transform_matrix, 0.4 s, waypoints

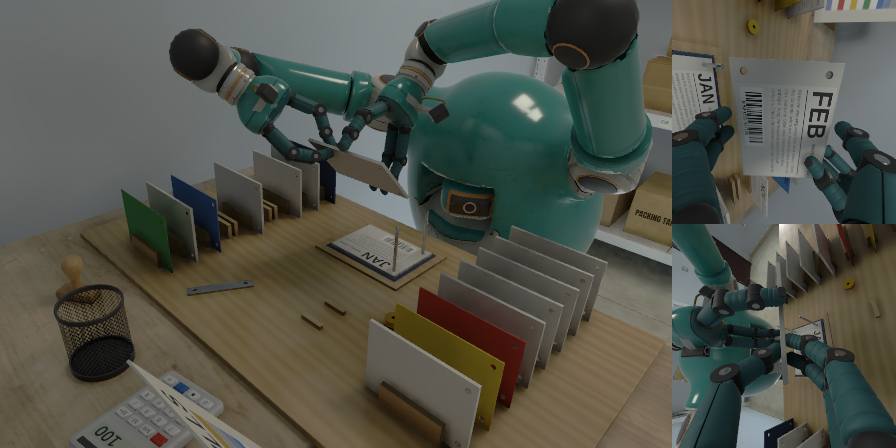R 427 -71 225, -53 64 -56, 74 2 -68, 0, tips 0 -8 144, 12 7 146, -12 8 146. L 390 -21 203, 72 4 -69, 69 2 72, 114, tips 0 66 145, 12 -65 146, -12 -65 146. Base. Camera 962 488 512, -62 -62 -48, -71 70 2
right matrix: 0.423 0.736 -0.529 0.427 0.771 0.015 0.637 -0.071 0.477 -0.677 -0.561 0.225; gripper: 0.000; thumb: 0.000 -0.008 0.144; index: 0.012 0.007 0.146; middle: -0.012 0.008 0.146
left matrix: -0.045 0.694 0.718 0.390 0.999 0.025 0.039 -0.021 0.010 0.719 -0.694 0.203; gripper: 0.114; thumb: 0.000 0.066 0.145; index: 0.012 -0.065 0.146; middle: -0.012 -0.065 0.146
base: 0.000 0.000 0.000

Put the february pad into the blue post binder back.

right matrix: 0.423 0.735 -0.529 0.427 0.771 0.015 0.637 -0.070 0.477 -0.677 -0.560 0.226; thumb: 0.000 0.014 0.131; index: 0.012 -0.011 0.136; middle: -0.012 -0.010 0.137
left matrix: -0.044 0.693 0.719 0.392 0.999 0.024 0.037 -0.020 0.008 0.720 -0.694 0.200; gripper: 0.086; thumb: 0.000 0.049 0.147; index: 0.012 -0.050 0.148; middle: -0.012 -0.051 0.148
